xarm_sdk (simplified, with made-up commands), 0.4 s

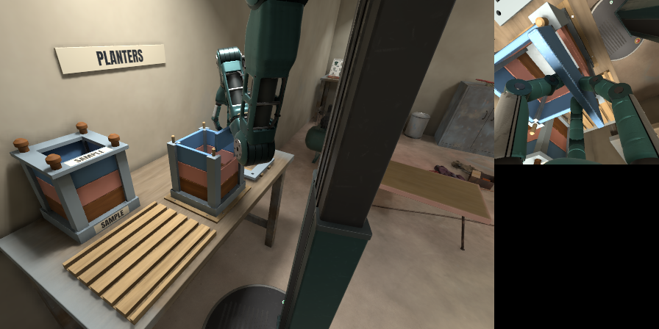R 233 -256 1086, 0 1 -100, -24 97 1, 23, tips 0 -24 152, 10 6 152, -21 12 153. Base. Camera 17 504 1398, 16 -85 -50, -97 -22 6
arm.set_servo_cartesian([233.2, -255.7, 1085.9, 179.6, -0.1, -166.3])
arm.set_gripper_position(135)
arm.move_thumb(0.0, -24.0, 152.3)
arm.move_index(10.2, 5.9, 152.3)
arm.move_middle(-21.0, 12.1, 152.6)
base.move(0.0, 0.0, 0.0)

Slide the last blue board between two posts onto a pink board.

arm.set_servo_cartesian([234.1, -255.1, 1077.2, 178.2, -0.4, -165.8])
arm.set_gripper_position(50)
arm.move_thumb(0.0, -20.6, 151.0)
arm.move_index(-2.2, -1.2, 145.8)
arm.move_middle(-17.0, 9.4, 150.9)
